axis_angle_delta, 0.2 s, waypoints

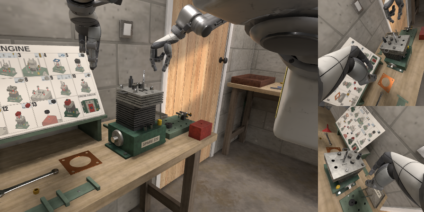R 643 -142 318, 0 0 -100, 84 54 0, 9, tips 16 33 135, 16 68 136, 7 47 81, -11 44 72. L 595 192 352, 0 0 -100, -82 58 0, 11, tips 15 -31 134, 17 -70 136, 6 -47 80, -11 -43 71. Base. Camera 42 512 422, 64 -71 -29, -73 -68 6

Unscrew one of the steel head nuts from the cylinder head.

right position: -0.3 0.7 0.0; rotation: -0.01 0.00 -1.00 9.5; gripper: 0.9; thumb: 0.0 0.0 0.0; index: 0.1 0.0 0.0; middle: 0.0 0.0 0.0; ring: 0.0 0.0 0.0
left position: 0.0 0.0 0.0; thumb: 0.0 0.0 0.1; index: 0.0 0.0 0.0; middle: 0.0 0.0 0.0; ring: 0.0 0.0 0.0
base: 0.0 0.0 0.0
